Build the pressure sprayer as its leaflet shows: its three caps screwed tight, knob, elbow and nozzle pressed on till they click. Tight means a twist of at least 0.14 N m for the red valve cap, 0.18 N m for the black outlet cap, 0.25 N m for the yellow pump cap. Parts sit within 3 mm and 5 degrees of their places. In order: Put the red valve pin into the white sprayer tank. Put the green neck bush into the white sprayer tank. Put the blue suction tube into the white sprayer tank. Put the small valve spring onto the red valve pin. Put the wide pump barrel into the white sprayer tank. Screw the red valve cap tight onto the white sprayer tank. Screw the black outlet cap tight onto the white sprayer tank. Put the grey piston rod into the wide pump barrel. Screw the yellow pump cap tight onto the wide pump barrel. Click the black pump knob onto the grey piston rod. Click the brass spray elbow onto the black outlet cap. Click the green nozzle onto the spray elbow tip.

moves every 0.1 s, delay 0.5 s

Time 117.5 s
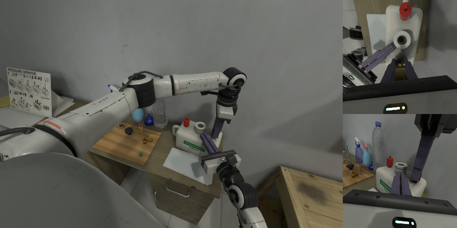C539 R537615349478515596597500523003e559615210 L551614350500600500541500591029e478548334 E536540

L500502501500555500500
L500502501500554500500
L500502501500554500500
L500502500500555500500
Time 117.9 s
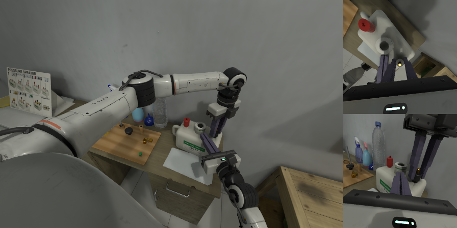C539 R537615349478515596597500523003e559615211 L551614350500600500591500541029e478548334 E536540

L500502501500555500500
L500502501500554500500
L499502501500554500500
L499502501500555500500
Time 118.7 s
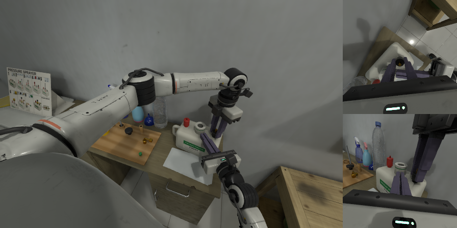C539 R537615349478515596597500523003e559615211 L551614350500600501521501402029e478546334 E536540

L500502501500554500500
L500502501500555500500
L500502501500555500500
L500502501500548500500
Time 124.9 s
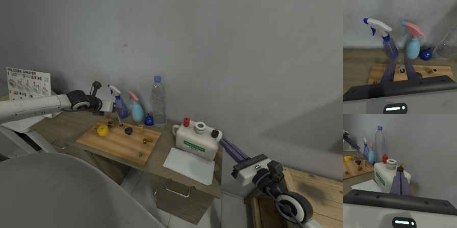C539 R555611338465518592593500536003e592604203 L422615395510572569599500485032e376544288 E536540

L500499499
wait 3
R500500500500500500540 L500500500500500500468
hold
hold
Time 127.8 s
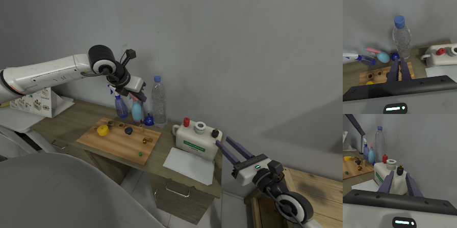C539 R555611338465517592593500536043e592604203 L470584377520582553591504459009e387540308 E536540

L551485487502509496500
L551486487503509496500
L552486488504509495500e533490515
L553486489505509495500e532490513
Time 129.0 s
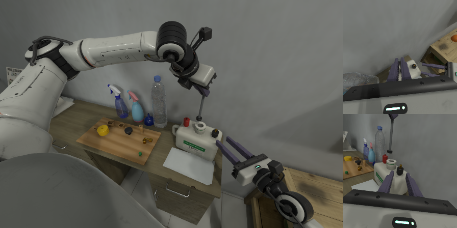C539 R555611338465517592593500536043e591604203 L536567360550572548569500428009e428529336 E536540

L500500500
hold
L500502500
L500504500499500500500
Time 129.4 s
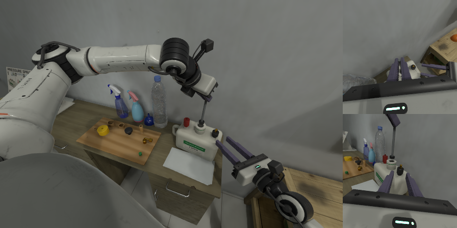C539 R555611338465517592593500536043e592604203 L537571360551571548569500427009e428531336 E536540

L499507500
L499509500
L500510500
L500510500
L500508500
L500504500
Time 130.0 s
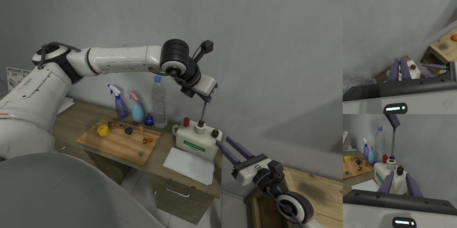C539 R555611338465517592593500536043e592604203 L537573360551572547569499427009e428532336 E536540

hold
hold
L500510500
L500521500
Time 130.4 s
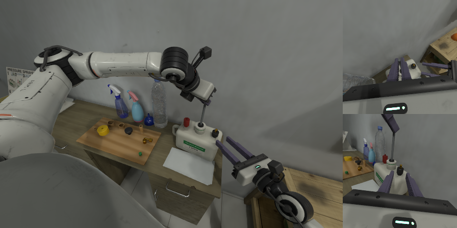C539 R555611338465518592593500536043e592604202 L537577360551572547569499427009e428533336 E536540

L500531500
L500537500e499514501
L500539500e500514500
L500537499e502515500
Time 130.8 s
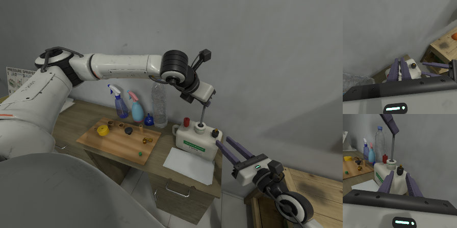C539 R555611338465517592593500536043e592604203 L537578360551572548569499427009e428534336 E536540

L500529499e502513500
L500518500e501508500
L500509500e501504500
Le500501500
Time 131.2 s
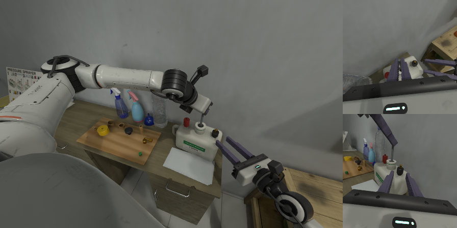C539 R555611338465518592593500536043e592604203 L537593360551572547569499427009e428541336 E536540

hold
hold
L500500500500500500540
L500500500500500500540
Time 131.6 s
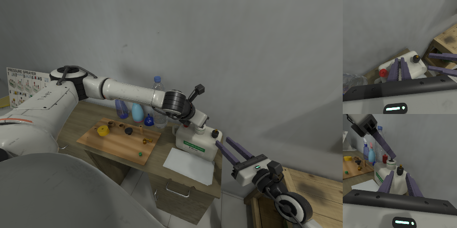C539 R555611338465518592593500536043e592604202 L537604360551572547569499427009e429545336 E536540

L500500500500500500540
L500500500500500500540
L500500500500500500531
hold
hold
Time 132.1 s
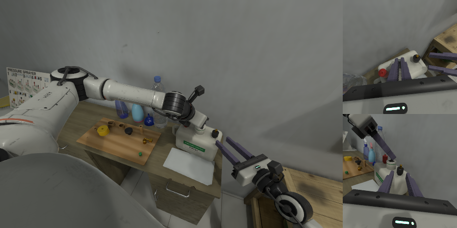C539 R555611338465517592593500536043e592604202 L537604360551572547569499427009e429545336 E536540

hold
hold
hold
L499498499
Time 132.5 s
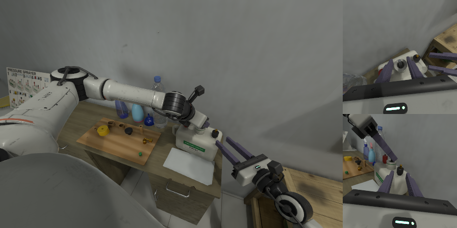C539 R555611338465517592593500536043e592604203 L537604360551572547569499427049e429545336 E536540

L495492496
L489484492500500499500
L480477489500499497500
L469477489500497495500
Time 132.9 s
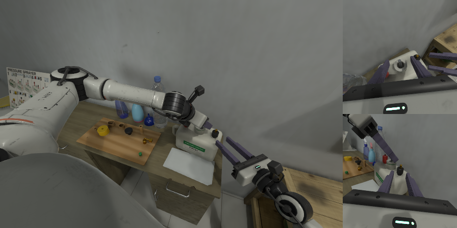C539 R555611338465517592593500536043e592604203 L537604360551572547569499427076e429545336 E536540

L457491499501494490500
L449507510501491486500
L444515514500490486500
L443515513498491488500
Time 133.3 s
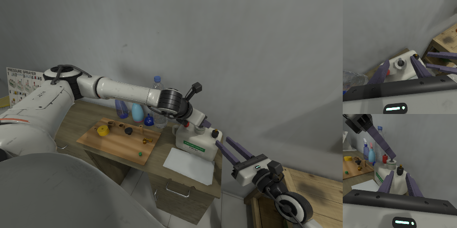C539 R555611338465517592593500536043e592603202 L532598357552571548569498428076e422543334 E536540

L443515513496492490500
L442515515494492493500e464488454
L441516516492492497500e472490458
L441516515490491499500e481488464
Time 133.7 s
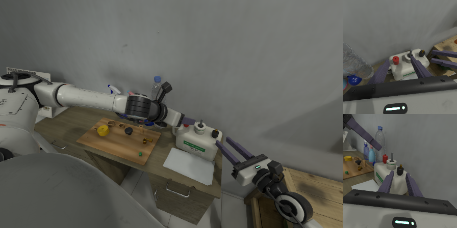C540 R555611338465517592593500536043e592603202 L510598359558560555576485437076e397544319 E536540

L441516515488491502500
L441517515486491505500
L442517515485490506500
L444517513484490507500
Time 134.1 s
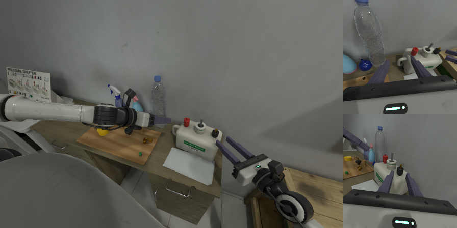C539 R555610338465517592593500536043e592604202 L484604365557559557581472448076e381539298 E536540

L443517513482489509500
L441517512481487510500
L440519510480486510500
L439520510479485510500
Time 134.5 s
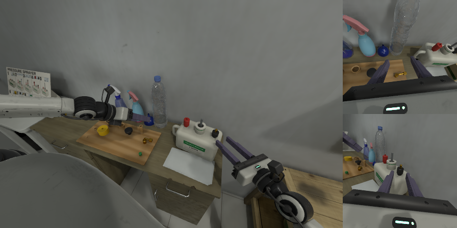C539 R555611338465517592593500536043e592604203 L457612372546572552589467467076e378530290 E536540

L440520510479484511500
L441520509479483512500
L448518507482485511500
L459514505487488509500
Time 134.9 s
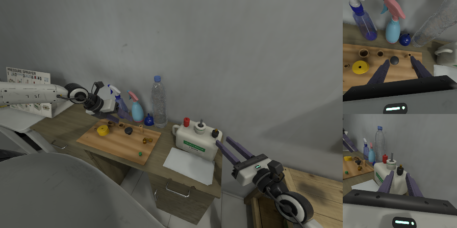C539 R555611338465517592593500536043e592604203 L431620377526590535596474493076e379529294 E536540

L472509503492491506500
L484506502495495504500
L493503501498498503500
hold
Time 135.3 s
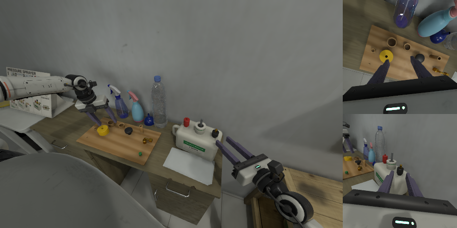C540 R555611338465518592593500536043e592604202 L406628381507599509597491522076e385537305 E536540

L499500501500500501500
L500500501
hold
hold
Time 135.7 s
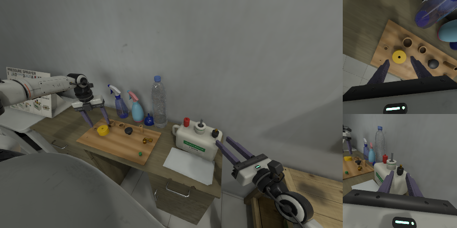C539 R555611338465518592593500536043e592604203 L398631381501600500595499531076e388541310 E536540

hold
R497502508 L500507500
R495505516500499500500 L500514500
R493505519 L500518500
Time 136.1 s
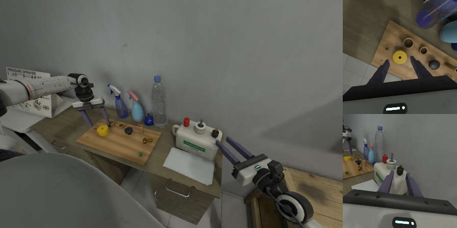C540 R555611338465518592593500536043e592604202 L398631382500600500595500531076e389542310 E536540

R493504519 L499518500
R493503517 L500518500
R494503515 L500516500
R496502511 L500511500
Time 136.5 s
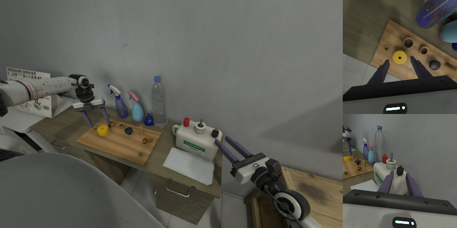C539 R554612342464517592593500537043e591603206 L398634382500600500595500531076e389543311 E536540

R498502506 L500506500
R499501503 L500503500
hold
hold
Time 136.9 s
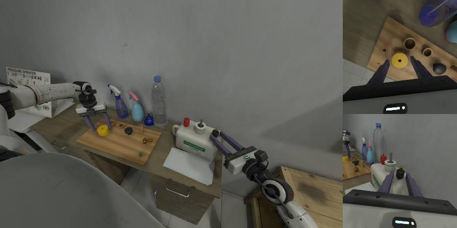C540 R551613350464517592593500537043e589603214 L398641382500600500595500531076e391546312 E536540

L500499500
hold
hold
R500500500500500501460 L500500500500500500460
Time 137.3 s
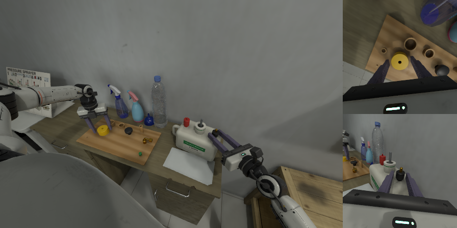C539 R550614351464517592593500537043e588602216 L398643382500600500595500531076e391546313 E536540

R500500500500500501460 L500500500500500500460
R501500500500500500460 L500500500500500500460
R500500500
R500500500500499500461 L500500500500500500460
L500500500500500500490
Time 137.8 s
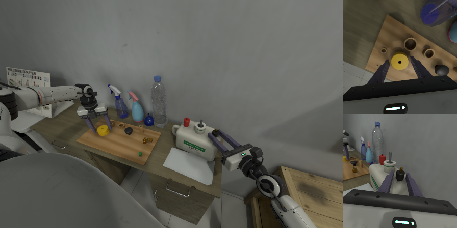C539 R550614351464517592593500537043e588602216 L398643382500600500595500531076e391546313 E536540

R500500500500500500500 L500494500500500500490
L501484500501499500490
L513477497502496500500
L533477491504492501500
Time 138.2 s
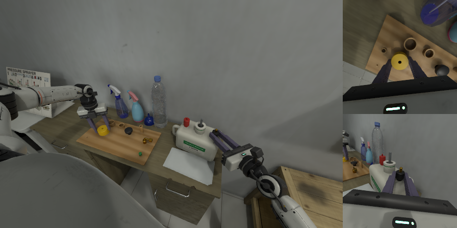C539 R550614351464517592593500537029e588602216 L398643382500600500595500531059e391546313 E536540

L548479487505489502500
L555479486506487501500
L557479486505487501500
L557479487505488501500
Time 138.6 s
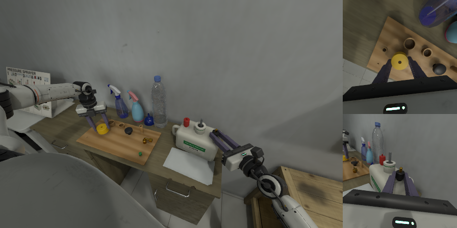C539 R550614351463517591593500537029e589602216 L400637381500600502594500534059e389543311 E536540

L558479488504489500500
L558478488503489500500
L557477488503489500500e520514523
L557477490503490499500
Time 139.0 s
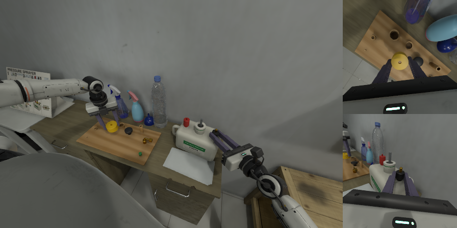C539 R550614352463517591593500537029e589602216 L423627375495599510586499550059e387539308 E536540

L557476491502490499500
L557477490501490499500
L557476490500490499500
L557477491500489498500
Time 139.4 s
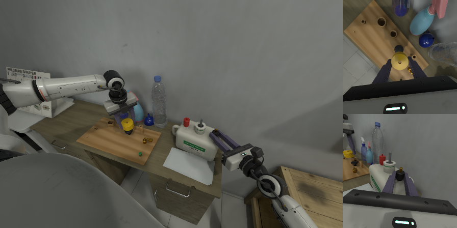C539 R550614351463517591593500537029e589602216 L449618370492598516577496564059e393545315 E536540

L558477491500488497500e553499524
L559478491499487497500e553485521
L559478492498486496500e552474517
L559479492497485496500e550476511
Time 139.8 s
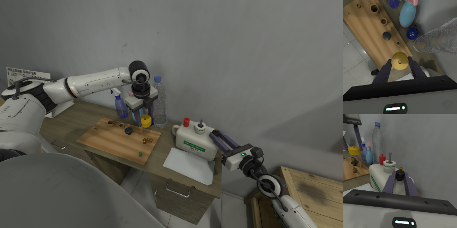C539 R550614351463517591593500537029e589602216 L474607366491598517566493575059e411551328 E536540

L560481492496483495500e551478507
L561483492495480494500e553482501
L556489493494480494500
L547499494494482494500
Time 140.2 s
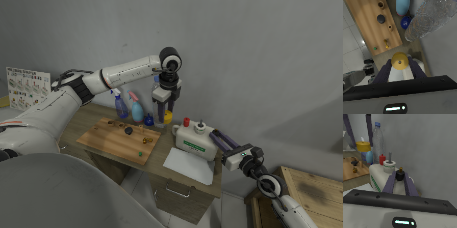C539 R550614351463517591593500537029e589602216 L497598363492599514551492585059e428549336 E536540

L532510496496487495500
L514519499499494498500
L502521501
L500515500
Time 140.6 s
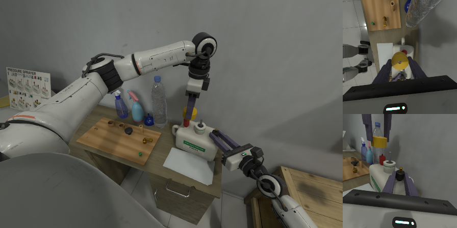C539 R550614352463517591593500537029e589602216 L524589359496600505525496597059e452539339 E536540

L499508500
hold
hold
L500500500
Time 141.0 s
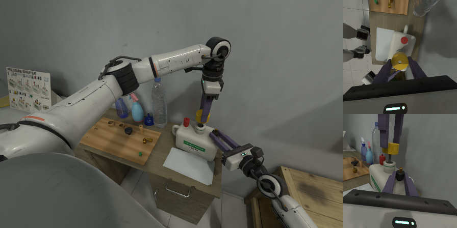C539 R550614351463517591593500537029e589602216 L535596358500600500509500600059e464542338 E536540

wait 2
L501501500499500499500
L501505500
L500510501
L500514500
L500514500
